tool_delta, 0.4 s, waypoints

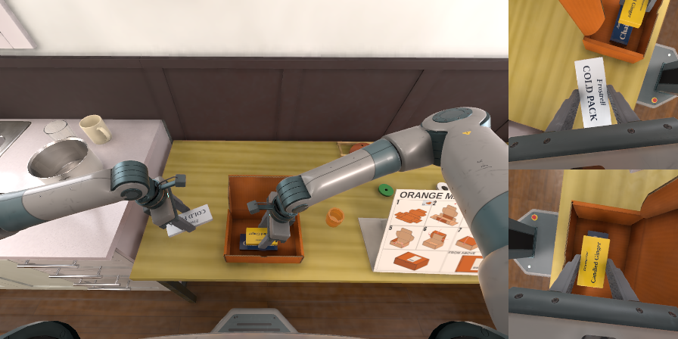R 28 699 275, -26 97 0, 1 1 100, 53. L -208 652 310, 24 97 11, 42 0 -91, 58. Base. Head 0 52. Camera 1586, 0 79 61, 100 0 0

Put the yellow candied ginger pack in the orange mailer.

R485505550500500500496 L500500500500500500497 B500500500
